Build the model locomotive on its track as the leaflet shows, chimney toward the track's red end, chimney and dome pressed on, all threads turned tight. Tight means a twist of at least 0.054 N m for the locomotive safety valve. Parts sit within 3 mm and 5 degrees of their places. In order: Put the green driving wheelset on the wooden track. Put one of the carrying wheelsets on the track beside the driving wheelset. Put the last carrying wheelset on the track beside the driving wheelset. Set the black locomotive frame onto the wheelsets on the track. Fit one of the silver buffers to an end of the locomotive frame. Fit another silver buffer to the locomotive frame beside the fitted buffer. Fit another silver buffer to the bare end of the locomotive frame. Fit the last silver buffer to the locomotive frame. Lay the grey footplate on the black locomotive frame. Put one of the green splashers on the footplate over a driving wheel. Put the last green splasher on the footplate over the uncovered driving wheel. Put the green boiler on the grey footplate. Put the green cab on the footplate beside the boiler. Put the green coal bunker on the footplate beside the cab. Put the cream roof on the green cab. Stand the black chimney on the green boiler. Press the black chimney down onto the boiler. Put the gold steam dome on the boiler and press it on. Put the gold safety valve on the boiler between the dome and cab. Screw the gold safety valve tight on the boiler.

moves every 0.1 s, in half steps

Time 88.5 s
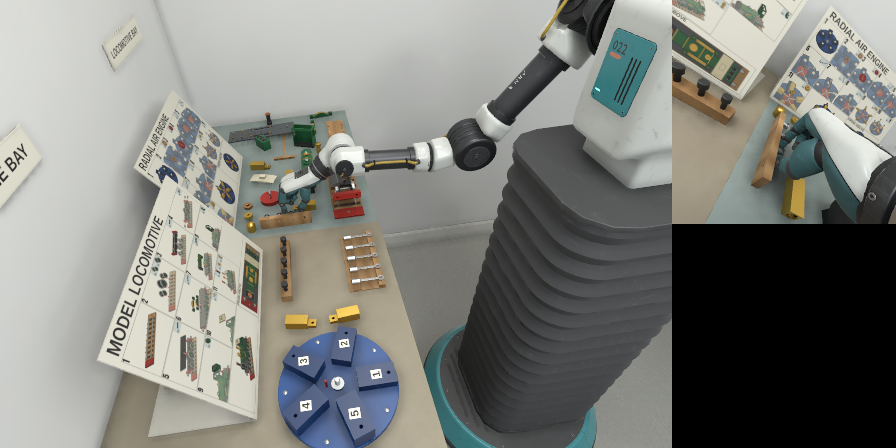C543 R457670449474596492404474490003t515533624i516559626m507543574r490540566l479539560e571626448

Rt500499500i500494500
Rt501504499i501495498r500500499l500500499
Rt501509497i502491496m500500497r500500497l500500498
Rt501514496i502489495l501500497
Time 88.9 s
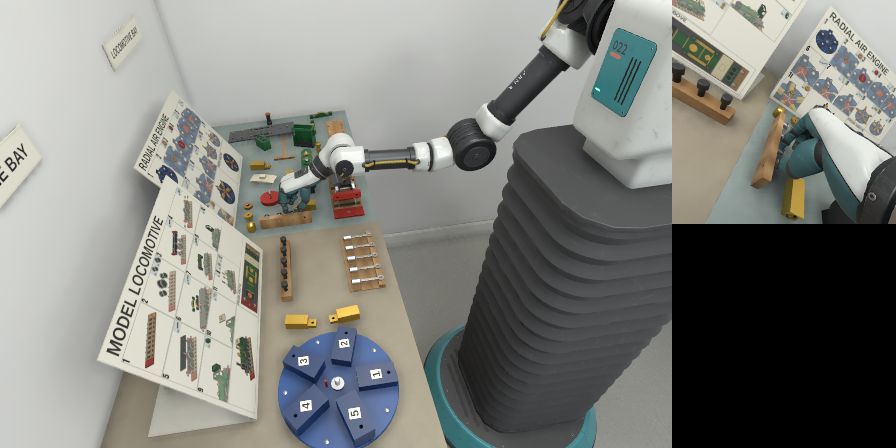C543 R457670449474596492404474490001t515533624i516557626m507543574r490540565l479539559e571626448

Rt500508498i501493498m500500497r500500497
Ri501493498m500500497r500500497l501501497
Rt500506498m500500497r500500497
Rm500500497r500500497l500500498
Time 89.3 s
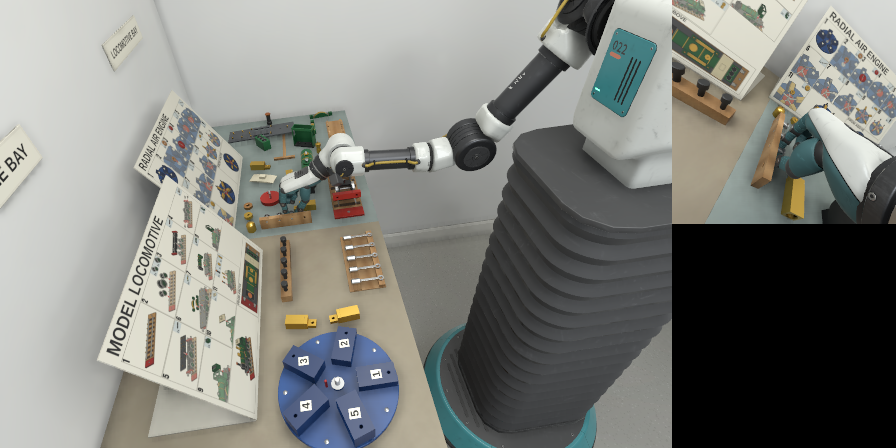C543 R457670449474596492404474490001t515535624i516557626m507543569r490540561l479540555e571626448

Rm500500497r500500497l500500498
R501496506
R499496517m500500497r500501498l500501498
R498492524
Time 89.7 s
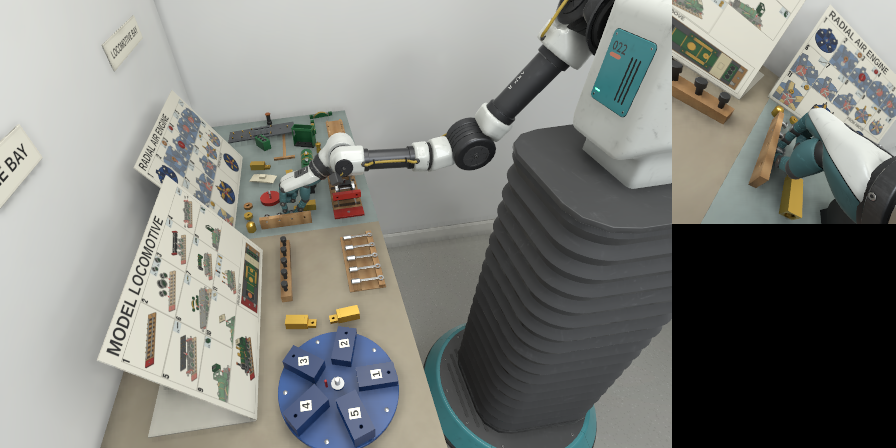C543 R456670450474596492404474490001t515534624i516557626m507544566r490540559l479540553e571625449

R501484521
R501470511t501506498m500501498r500501499l500501499
R502456504
R503450500
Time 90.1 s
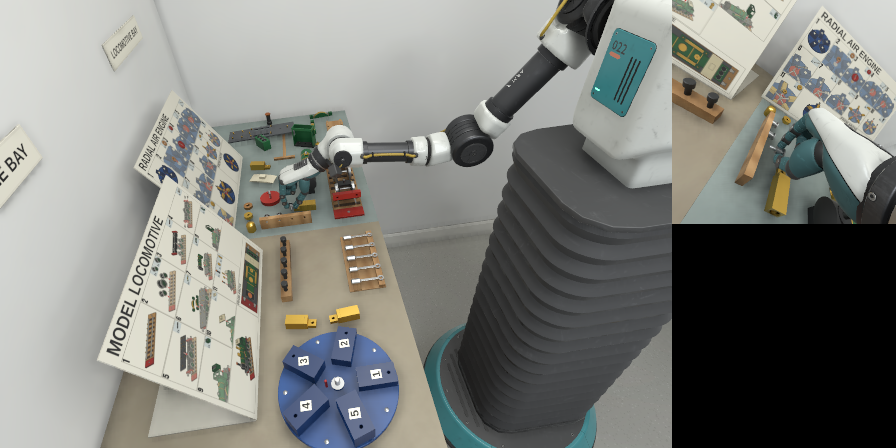C543 R456666453474596492404474490001t515534624i517557626m507544564r490541558l478541552e571625452

R503450500t501507498r499501499
R503454505501500498500
R506456515
R510460523500500497500
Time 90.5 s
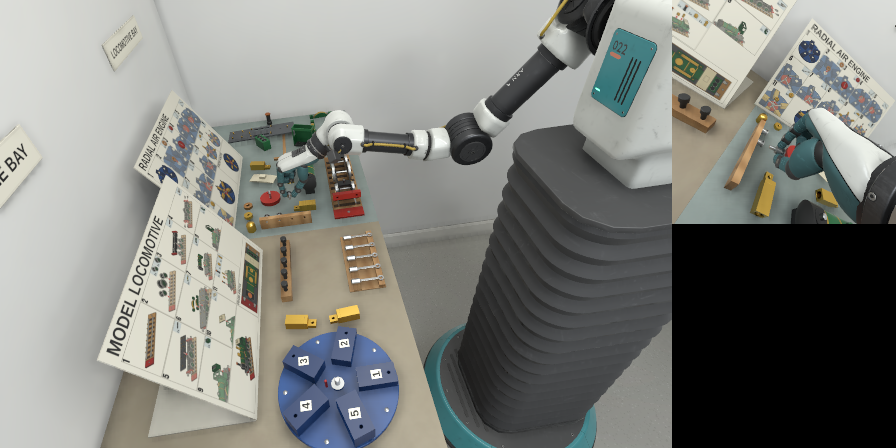C543 R457657455475597493404474490001t515534624i517557626m507545564r490542557l478541552e571625454

R515466532501500496500
R520466549502498494500
R526464570503498492500
R530462588502500491500
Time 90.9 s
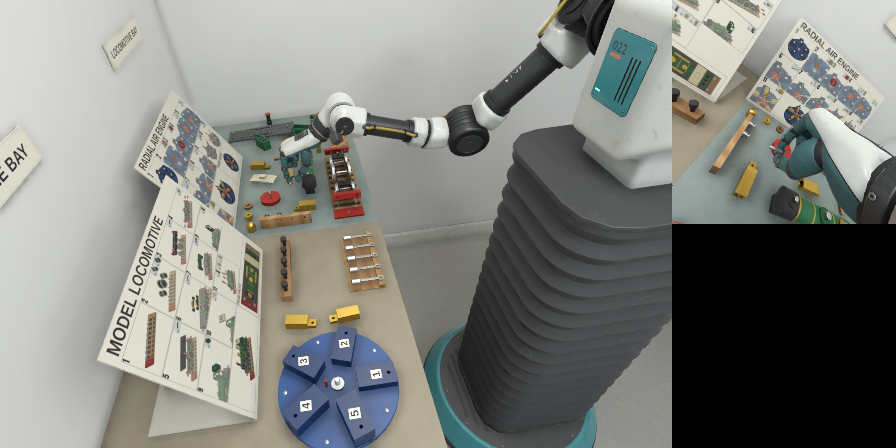C543 R460651465479597494403478489001t515534624i517557626m507545564r490542557l478541552e572623463

R534466596503500490500
R533474593503500490500
R532482582502500491500
R526490567501500493500
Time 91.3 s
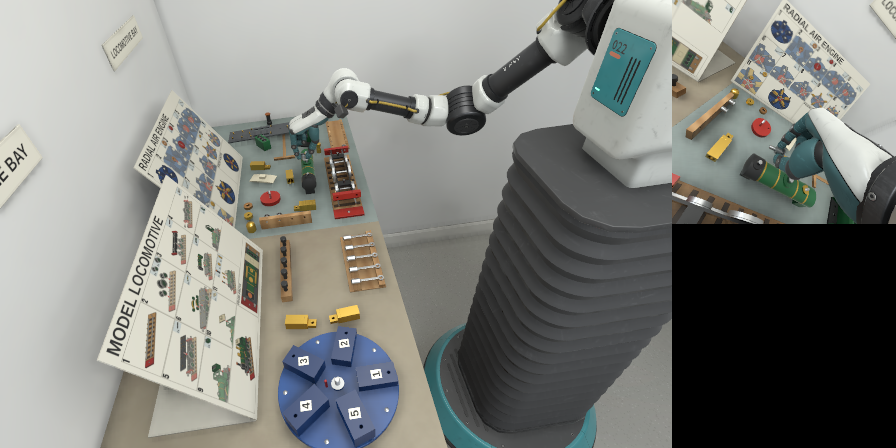C543 R466646484485599495402485489001t515534624i517557626m507545564r490542557l478541552e575618479

R520494555502500494500
R520498555502500494500
R525502568503500492500
R531510586503498490500
